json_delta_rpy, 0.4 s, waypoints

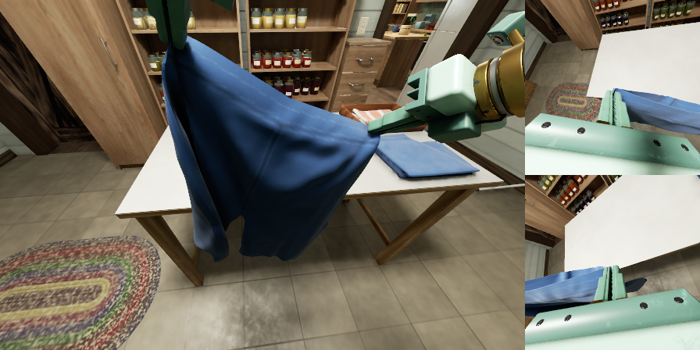R 460 -237 291, 67 30 -68, 0 -92 -40, 3. L 455 63 423, 67 30 -68, -1 -91 -41, 3. Base. Head -6 43. Camera 203 -9 437, 73 -7 -68, -10 -100 0

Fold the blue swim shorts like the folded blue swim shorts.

{"right": {"position": {"x": -0.2, "y": 0.0, "z": 0.5}, "rotation": {"roll": -0.1, "pitch": 0.0, "yaw": 0.0}, "grip": 0.01}, "left": {"position": {"x": -0.3, "y": 0.6, "z": 0.5}, "rotation": {"roll": 0.0, "pitch": -0.1, "yaw": 0.0}, "grip": 0.00}, "head": {"pan": 0.0, "tilt": -0.1}}
